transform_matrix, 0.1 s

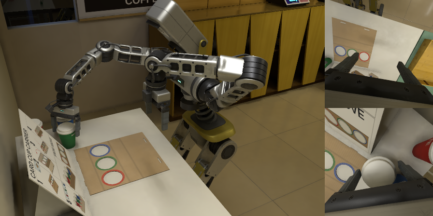R 587 -153 81, 15 13 -98, 71 -70 2, 105. L 329 234 293, 0 0 -100, 0 100 0, 110. Base. Camera 729 1030 854, -40 -76 -50, -88 47 0
right matrix: 0.687 0.712 0.146 0.587 0.701 -0.702 0.127 -0.153 0.193 0.015 -0.981 0.081; gripper: 0.105
left matrix: -1.000 -0.001 0.001 0.329 -0.001 1.000 0.000 0.234 -0.001 0.000 -1.000 0.293; gripper: 0.110
base: 0.000 0.000 0.000

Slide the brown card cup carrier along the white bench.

right matrix: 0.687 0.712 0.147 0.587 0.701 -0.702 0.127 -0.153 0.193 0.016 -0.981 0.093; gripper: 0.110
